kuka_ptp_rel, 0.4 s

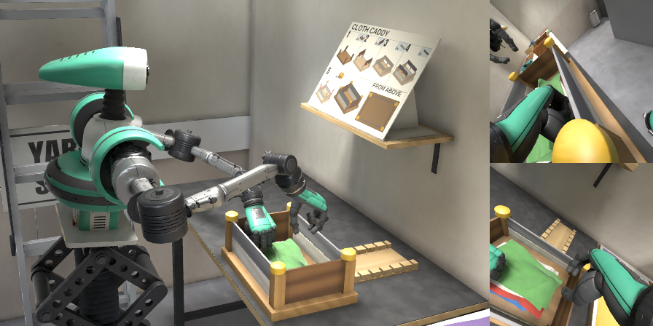R joints 97 96 -82 119 -97 63 -153, 451 -381 1002, -6 9 -99, 100 0 -6, 31, tips 15 24 124, 23 69 125, 6 70 125, -10 40 66, -21 39 60. L joints 75 8 -87 85 82 -49 -20, 397 -200 847, -1 -7 -100, 4 100 -7, 38, tips 12 13 122, 20 -36 72, 6 -43 74, -10 -40 66, -22 -39 61. Torso joints 243. Base. Camera -222 -1565 1660, 37 87 -34, 92 -39 2

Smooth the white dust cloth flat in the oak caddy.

L: PTP_REL {A1 0.09, A2 0.14, A3 0.27, A4 0.28, A5 0.14, A6 -0.10, A7 -0.03}
L: GRIP(36.5)
